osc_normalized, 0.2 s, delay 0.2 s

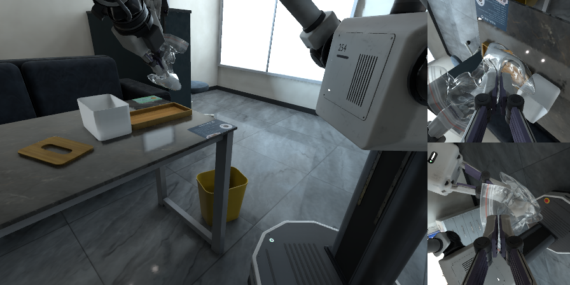R 605 -70 1073, -29 71 -64, 24 -59 -77, 2. L 592 -2 1013, -16 -71 -69, 53 52 -66, 2. Camera 479 547 1096, -3 -89 -45, -100 2 4

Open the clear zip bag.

[0.000, 0.000, 0.000, 0.000, 0.000, 0.000, 1.00, 0.010, 0.002, 0.002, -0.033, -0.149, -0.140, 1.00]
